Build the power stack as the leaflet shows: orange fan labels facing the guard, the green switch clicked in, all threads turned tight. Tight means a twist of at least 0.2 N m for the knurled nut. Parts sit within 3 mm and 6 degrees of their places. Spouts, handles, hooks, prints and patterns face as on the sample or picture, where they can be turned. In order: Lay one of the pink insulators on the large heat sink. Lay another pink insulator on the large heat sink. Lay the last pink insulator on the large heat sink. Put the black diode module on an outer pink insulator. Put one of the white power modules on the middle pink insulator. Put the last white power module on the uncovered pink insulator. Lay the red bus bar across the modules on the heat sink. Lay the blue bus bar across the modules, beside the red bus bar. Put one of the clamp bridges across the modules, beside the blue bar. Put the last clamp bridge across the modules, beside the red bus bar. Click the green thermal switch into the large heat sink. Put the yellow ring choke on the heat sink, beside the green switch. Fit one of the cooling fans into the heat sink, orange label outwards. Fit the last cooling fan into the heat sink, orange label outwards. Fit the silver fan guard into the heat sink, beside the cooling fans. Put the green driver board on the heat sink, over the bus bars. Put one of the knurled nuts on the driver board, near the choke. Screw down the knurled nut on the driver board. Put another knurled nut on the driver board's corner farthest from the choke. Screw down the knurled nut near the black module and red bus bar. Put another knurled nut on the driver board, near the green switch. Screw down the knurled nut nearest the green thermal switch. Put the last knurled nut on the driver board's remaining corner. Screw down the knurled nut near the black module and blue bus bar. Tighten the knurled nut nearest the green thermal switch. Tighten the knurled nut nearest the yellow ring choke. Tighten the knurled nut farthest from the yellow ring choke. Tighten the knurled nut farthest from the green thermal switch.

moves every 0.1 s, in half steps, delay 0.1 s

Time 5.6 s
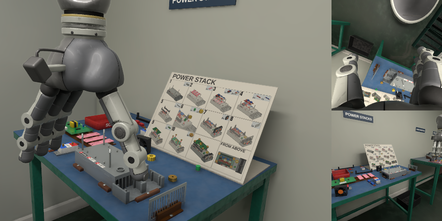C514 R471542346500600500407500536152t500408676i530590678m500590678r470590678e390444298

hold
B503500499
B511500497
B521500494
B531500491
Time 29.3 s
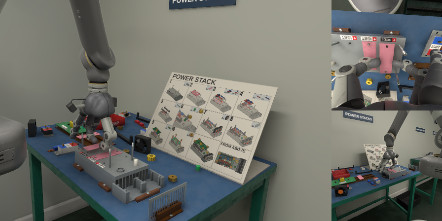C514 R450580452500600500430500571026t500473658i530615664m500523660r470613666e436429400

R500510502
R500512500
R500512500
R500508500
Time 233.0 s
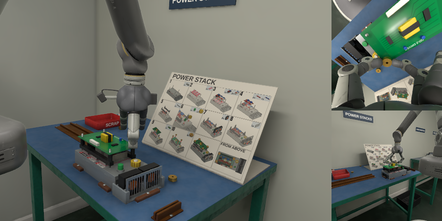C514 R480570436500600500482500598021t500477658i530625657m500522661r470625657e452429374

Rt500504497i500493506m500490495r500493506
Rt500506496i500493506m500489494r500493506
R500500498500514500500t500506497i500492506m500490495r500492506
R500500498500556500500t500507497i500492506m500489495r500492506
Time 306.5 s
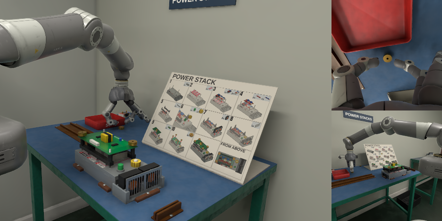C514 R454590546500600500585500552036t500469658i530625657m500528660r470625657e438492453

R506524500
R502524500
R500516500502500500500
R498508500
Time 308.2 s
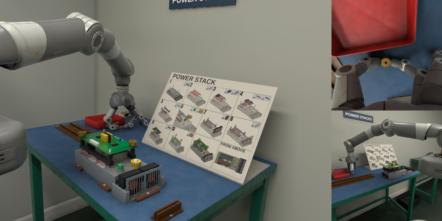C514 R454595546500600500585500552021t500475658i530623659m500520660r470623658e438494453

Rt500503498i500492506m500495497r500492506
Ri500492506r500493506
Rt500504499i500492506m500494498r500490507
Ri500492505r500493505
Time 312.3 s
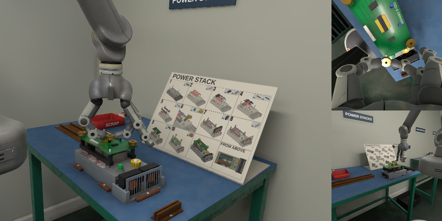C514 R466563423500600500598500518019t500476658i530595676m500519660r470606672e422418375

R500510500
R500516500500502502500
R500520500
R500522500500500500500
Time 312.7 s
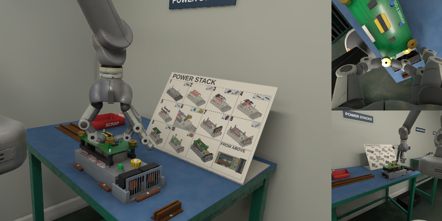C514 R466566423499600500599501517019t500476658i530595676m500519660r470606672e426419377

R498522500
R498518500
R502512500
R502508498
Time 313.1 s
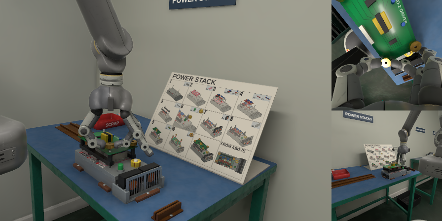C514 R465570423500600500598500517019t500476657i530595676m500518658r470606672e429420379

hold
hold
R500498498
R500490500
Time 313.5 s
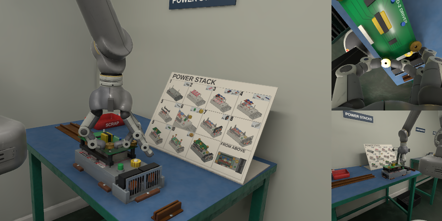C514 R466569423500600500598500518019t500476657i530595676m500518659r470606672e429420378

R500478500
R500470500
R500474500
R500484500
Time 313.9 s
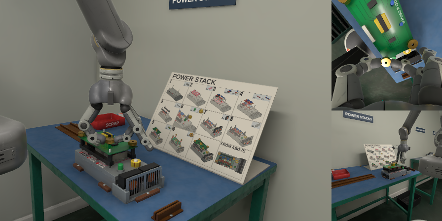C514 R465564423500600500598500517019t500476658i530595676m500519659r470606672e424419376

R502492500
hold
hold
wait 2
R500502498504500498500
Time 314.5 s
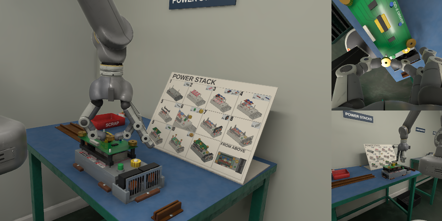C514 R466563423500600500598500517019t500476658i530595676m500519659r470606672e423418376

R502504498506500498500
R502508498506500498500
R502514498506500500500
R500520500
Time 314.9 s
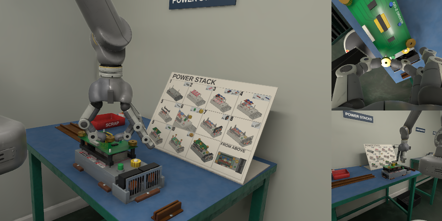C514 R466565422501600504598498518019t500476658i530595676m500519659r470606672e423419375

R498522500
R498520500
R500516500
R500512500
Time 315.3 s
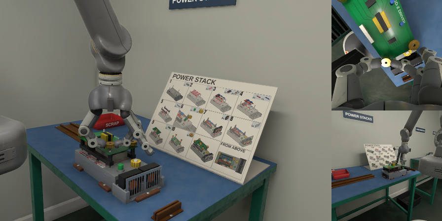C514 R466570422500600505598499518019t500476658i530595676m500519659r470606672e428420377

R502506500
hold
hold
R500500500500510500500
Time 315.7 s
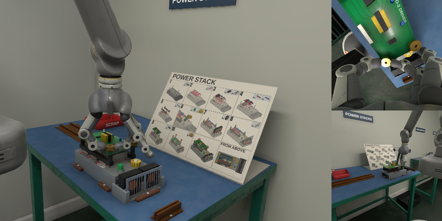C514 R466571422500600505598499518019t500476658i530595676m500518659r470606672e428420377

R500500498500524500500
R500500498500552500500
R500500498500578500500
R500500498500588500500
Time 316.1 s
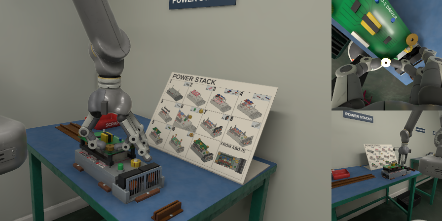C514 R466571422502600504598499479019t500476658i530595676m500518659r470606672e427420379

R500500498500590500500
R500500498500590500500
R500500500500590500500e498500506
R500500500500590500500
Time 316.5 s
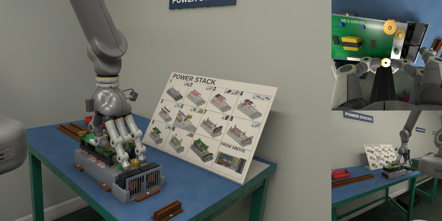C514 R466571422504600502561499421019t500475658i530595676m500518659r470606672e425419381

R500500498500590500500
R498500500498590500500
R500500500498594500500
R500500500500596500500
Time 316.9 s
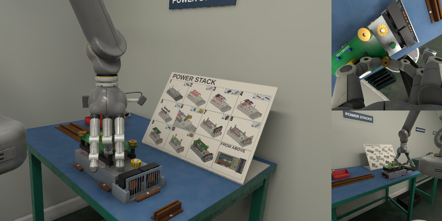C514 R465571422504600498494498400019t500475658i530595676m500518659r470606672e424420383

R500500500500596500500
R500500500500588500500
R500500500500554500500
R500500500500520500500
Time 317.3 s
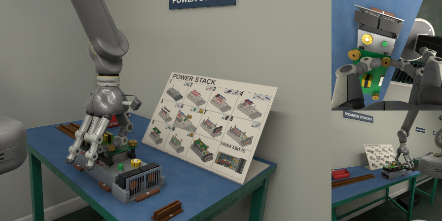C514 R465571422503600496438498421019t500475658i530595676m500518659r470606672e423420386

hold
hold
R502500500506498502500t500503499m500497499
R504498502510492506500t500501500m500499500r500501500
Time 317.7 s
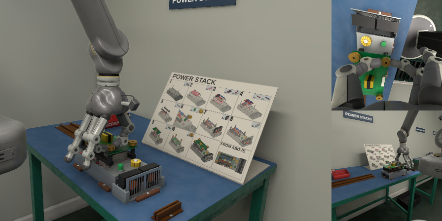C514 R465571422502600497437499422020t500476658i530595676m500519659r470606672e423420385

R504498500506458504500t500499500m500501500
R502500500502420502500t500497500m500502500
R500500502500402500500t500496500m500503500r500500501
R500500502500400500500t500496500r500500501
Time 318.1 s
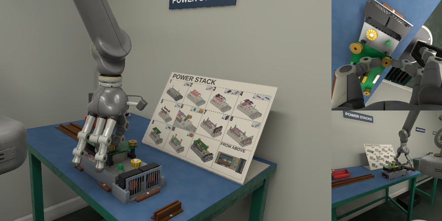C514 R465571422500600500484500401025t500473658i530595676m500522660r470607671e425420383

R500500500500402500500t500498500m500501499r500499501e510500486
R500500500500402500500
R500500498500402500500t500501500i500514493m500502500r500510493
R500500500500400502500i500520489r500510493
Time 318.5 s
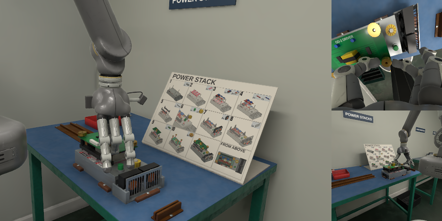C514 R465571422500600500557500418028t500472658i530597675m500523659r470607671e427420381

R500500500500400502500i500517490r500509493
R500500500500402500500i500515489r500509493
R498500500500402500500t500509500i500513490m500492500r500511491
R500500500500402500500t500502500m500498500r500508493
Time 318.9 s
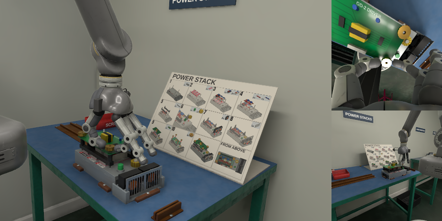C514 R465571422500600500598500481026t500474658i530619661m500523660r470620661e428420380

R502500500500422500500t500502500m500500501
R500500500500462500500t500500499m500497499
Rt500503498i500495504m500493497r500500499
Rt500506497i500493506m500488495r500497503
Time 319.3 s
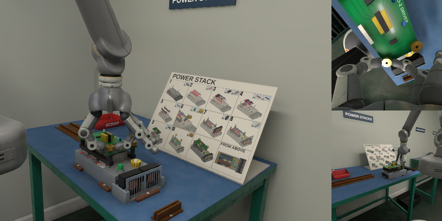C514 R465571422500600500598500518021t500476658i530623658m500521660r470620661e429420379

Rt500506497i500492506m500489495r500494505
R498498498500520500500t500507497i500492506m500489495r500493505
R498498498500562500500i500492506r500493505
R498498500500592500500i500492505r500495504
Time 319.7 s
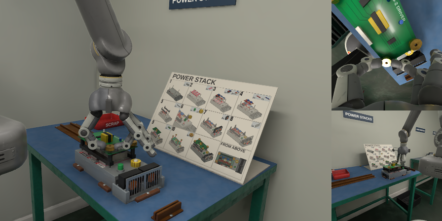C514 R465571422500600500600500496018t500477657i530613666m500519660r470612668e428420380

R500498500500602500500i500492505m500489495r500494504
R500498500500600500500i500492505r500496503
R500498500500600500500i500492505r500498501e496500502
R500498500500598500500i500492505
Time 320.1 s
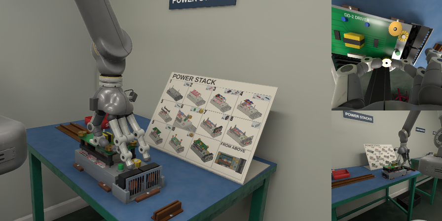C514 R465571422500600500568500426018t500478657i530604672m500519660r470605672e427420381

R500498500500598500500i500493504
R500498500500598498500
R500498500500600498500
R500498500500600500500t500505498i500499500m500492496r500504498
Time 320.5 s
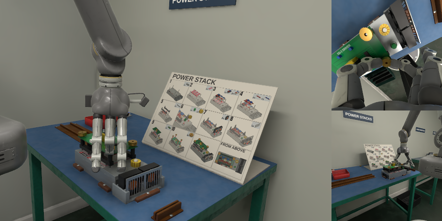C514 R465571422500600500497500400018t500477657i530597676m500519660r470603674e425420383

R500500500500598500500t500502499i500501500m500497499r500502499
R500500500500588500500t500499500m500501500r500501500
R500498500500520500500t500498500m500502500r500498501
R500498500500442500500t500496500m500503500
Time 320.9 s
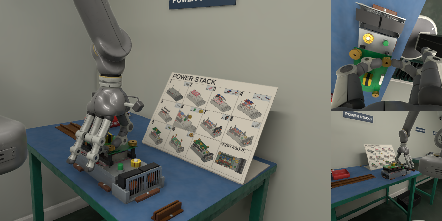C514 R465570422500600500449500414022t500476658i530599675m500521660r470603673e424420384

R500500500500408500500t500496500m500503500
R500500500500400500500i500503498m500503500r500501499
R500500500500400500500t500499500i500506496r500504497
R500500500500402500500i500515490r500513491e512500488
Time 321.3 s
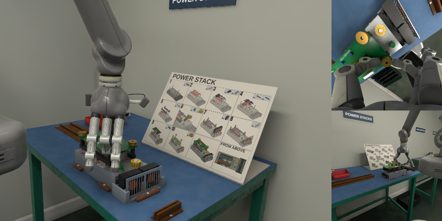C514 R465570422500600500521500402028t500473657i530601674m500524660r470604673e425420383

R500500500500402500500i500518488r500516489
R500500498500402500500i500516489r500515489
R498500500500402502500i500512491r500510492
R500500500500402502500i500507494r500505495
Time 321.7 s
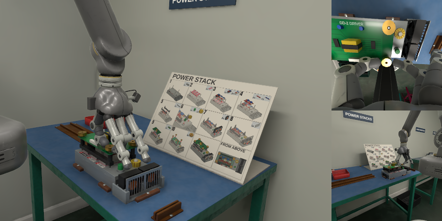C514 R465570422500600500583500444028t500473657i530620661m500525660r470621661e427420381

R502500500500402500500t500508501i500504496m500495500r500504496
R500500500500402500500t500510501
R498500500500418500500t500506500m500495500
R502500498500456500500t500499499m500498499
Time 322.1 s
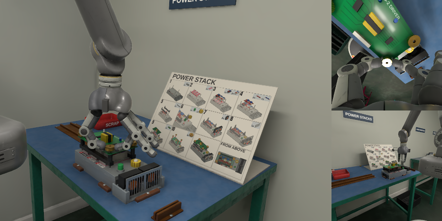C514 R465570422500600500599500513020t500478659i530624657m500522661r470620661e429420379

Rt500500497i500497503m500493496r500502498
Rt500504496i500493505m500490494r500498501
R500500500t500506496i500492506m500489494r500494504
R498498500500516500500t500507497i500492506m500489495r500494505
